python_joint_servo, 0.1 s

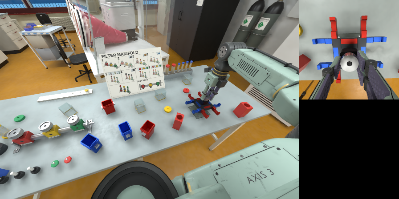R joints 100 113 -93 86 113 -89 168, 547 -453 134, 0 1 -100, -3 -100 -1, 32. Torso joints 618. Base. Head -17 46. Camera 233 -23 549, 67 -20 -72, -29 -96 0
arm.servo_j([1.737, 1.967, -1.623, 1.500, 1.979, -1.551, 2.924])
arm.gripper.move(0.032)
torso.move(0.618)
base.move(0.000, 0.000, 0.000)
head.move(-0.298, 0.801)

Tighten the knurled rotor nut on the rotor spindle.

arm.servo_j([1.736, 1.967, -1.622, 1.498, 1.978, -1.551, 2.924])
arm.gripper.move(0.046)
head.move(-0.297, 0.801)
